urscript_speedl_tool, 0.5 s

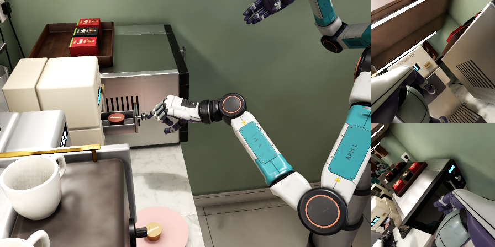R 253 320 1143, -54 35 -77, -68 36 64, 93, tips 15 -10 122, 21 103 119, 4 105 123, -13 105 119, -28 101 98. L -70 533 792, -65 75 12, 74 66 -14, 29, tips 15 -14 122, 15 -80 123, 6 -36 87, -9 -31 78, -18 -32 70. Camera 749, 1 56 83, 100 -1 0

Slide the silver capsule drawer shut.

speedl(in_tool([0.000, 0.000, 0.000, 0.00, 0.00, 0.00]), a=5) # right
rq_move(0) # right
set_thumb([0.000, 0.000, 0.000]) # right
set_index([0.000, 0.000, 0.000]) # right
set_middle([0.000, 0.000, 0.000]) # right
set_ring([0.000, 0.000, 0.000]) # right
set_little([0.000, 0.000, 0.000]) # right
speedl(in_tool([-0.038, -0.081, 0.070, 0.00, 0.00, 0.00]), a=5) # left
rq_move(174) # left
set_thumb([0.000, 0.000, 0.000]) # left
set_index([0.000, 0.000, 0.000]) # left
set_middle([0.000, 0.000, 0.000]) # left
set_ring([0.000, 0.000, 0.000]) # left
set_little([0.000, 0.000, 0.000]) # left
